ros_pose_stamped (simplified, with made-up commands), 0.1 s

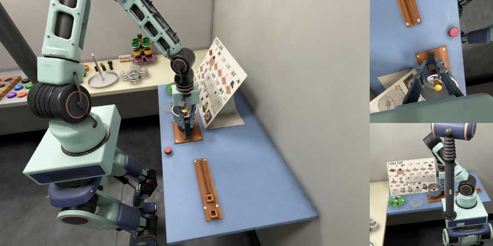R 377 118 903, 1 0 -100, -100 0 -1, 21. Base. Camera 320 -415 1435, 6 71 -70, 99 -14 -5
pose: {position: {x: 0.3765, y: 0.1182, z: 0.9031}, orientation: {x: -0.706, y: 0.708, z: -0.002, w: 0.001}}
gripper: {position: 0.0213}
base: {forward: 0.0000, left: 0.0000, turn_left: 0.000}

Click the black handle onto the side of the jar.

pose: {position: {x: 0.3765, y: 0.1182, z: 0.9021}, orientation: {x: -0.706, y: 0.708, z: -0.001, w: 0.003}}
gripper: {position: 0.0100}
base: {forward: -0.0001, left: 0.0000, turn_left: 0.000}
